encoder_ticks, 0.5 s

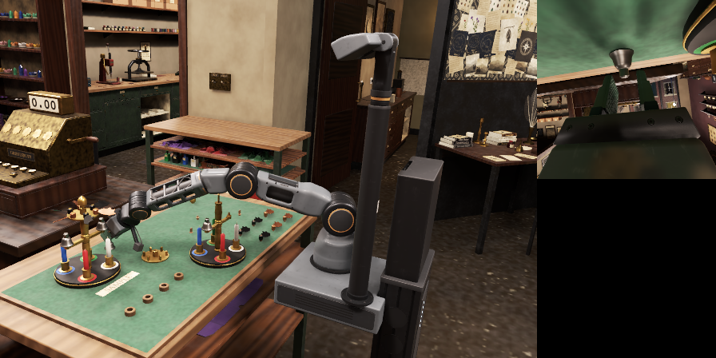R joints -23 67 47 -35 28 -132, 768 245 64, 71 1 -70, -1 100 0, 31. Torso joints 526. Base. Camera -301 1276 731, 41 -86 -30, -90 -44 4
1787,2809,2584,1645,2361,551,31,526,0,0,2048

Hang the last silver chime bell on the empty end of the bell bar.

1790,2849,2523,1670,2377,521,0,526,0,0,2048
